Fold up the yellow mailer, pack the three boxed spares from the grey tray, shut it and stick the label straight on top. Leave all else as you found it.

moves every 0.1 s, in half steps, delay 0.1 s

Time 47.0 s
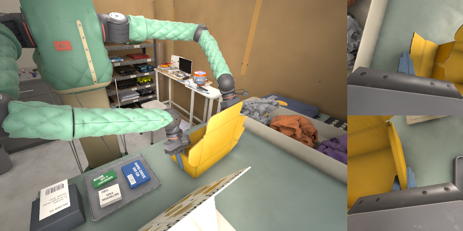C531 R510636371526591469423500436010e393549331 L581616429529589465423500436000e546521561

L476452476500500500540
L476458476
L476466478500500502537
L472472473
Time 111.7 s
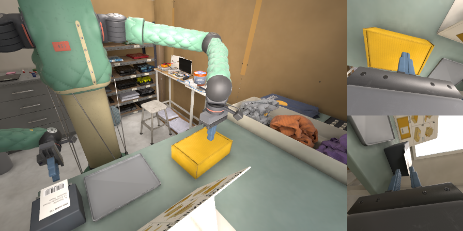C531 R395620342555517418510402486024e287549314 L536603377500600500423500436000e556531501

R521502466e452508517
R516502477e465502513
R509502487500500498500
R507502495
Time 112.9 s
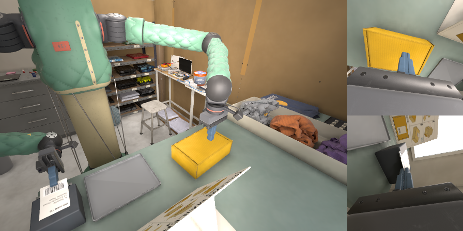C531 R400619334555516418509401487000e282552316 L536603377500600500423500436000e556531501

R502492500
R502476500
R502464500
R502448502e466464501
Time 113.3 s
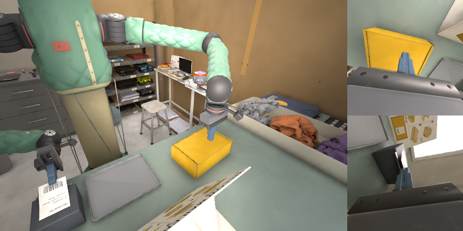C531 R400615334555517418509401486000e281550316 L536604377500600500423500436000e556531501

R506438503e468460499
R527442511500498500500e488470495
R550452521e519488490
R575476533500498500500e558510485
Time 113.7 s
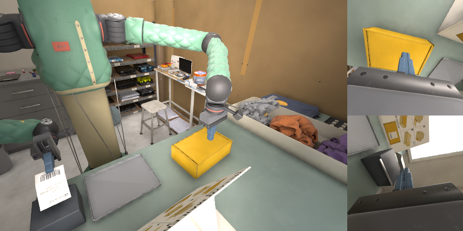C531 R403602336555517419509401486000e281544315 L536603378500600500423500436000e556531501

R592494541e584526486
R600504546500498500500e593536491
R596506545e593532495
R596504547500498500500e593530499
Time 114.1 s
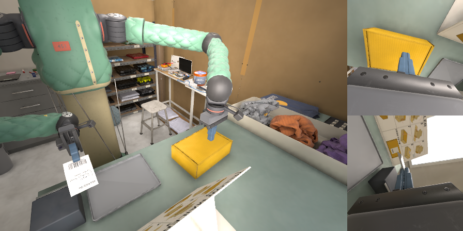C531 R422600345556517419510402486000e302550311 L536604377499600500423499436000e556531501

R600502548e594528503
R598502546500496500500e588524508
R596502545e583524512
R598504546e587524516
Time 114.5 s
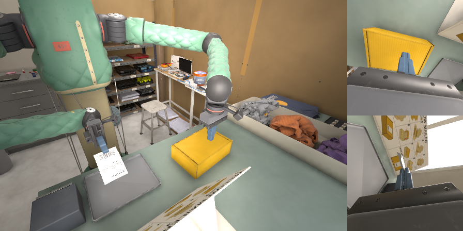C531 R443600355558517420509401486000e327557312 L536603377500600500423500436000e556531501

R598506546500498500500e584522520
R596504545500496500500e580518524
R598504548e580516526
R596502545e578514528
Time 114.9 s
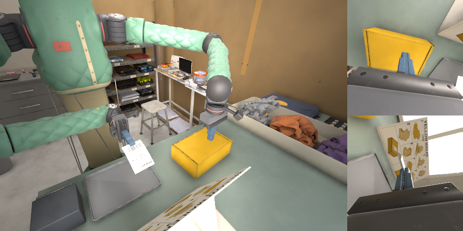C531 R464600365559517421510401486000e350563318 L536604377500600500423500436000e556531501

R596504545500498502500e575514531
R598504546500496502500e573512533
R598504546500496500500e571510535
R598504546e571508537
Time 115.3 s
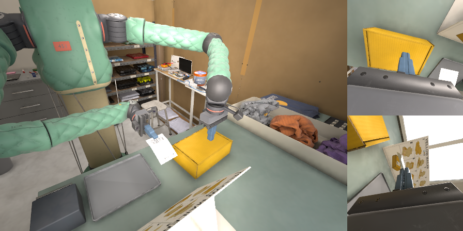C531 R484600375560517422510401487000e370567326 L536603377500600500423500436000e556531501

R598504546500498500500e570506541
R596504547500496500500e566506543
R596504547e564504544
R598504546e564502546
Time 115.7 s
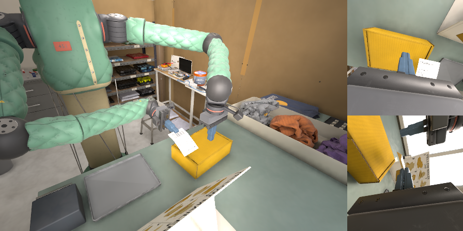C531 R505600386561517423510401487000e388569337 L536604377500600500423500436000e556531501

R590506541502498500500e558500544
R564518528
R533528513500498500500
R514526503
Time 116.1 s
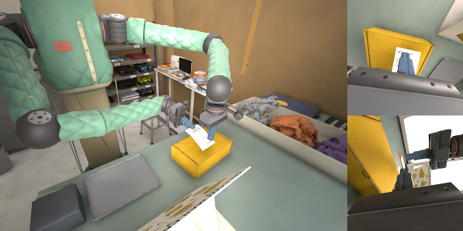C531 R522602393562517423510401486000e402570348 L536604377499600500423499436000e556531501

R508516503
R506510503
hold
hold
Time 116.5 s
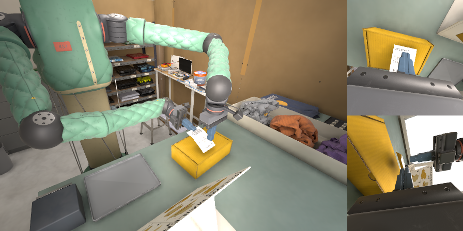C531 R523605394562517424510401487000e403572350 L536603377500600500423500436000e556531500

hold
R502518498 L499516506
R502532500 L495528512
R500536504500500502500 L493540511
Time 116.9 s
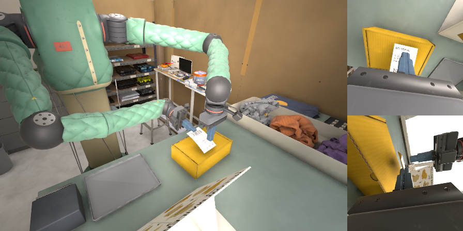C531 R523607394563517424510401487000e403572350 L536605378500600500423500436000e556532501

R497534506 L493546509
R497532506e490506497 L495550508
R500526504 L498544504
R500516502 L500538502
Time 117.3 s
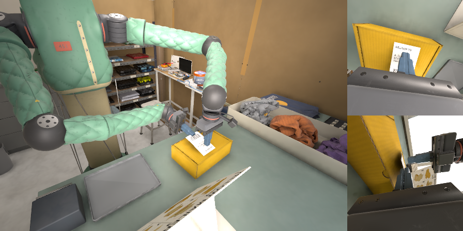C531 R522613395562517424511401487000e402576352 L534614380500600500423500436000e556535502

L502532500
L504524498
R504502498500500500512 L504518498
R504500500 L504514500500500498500
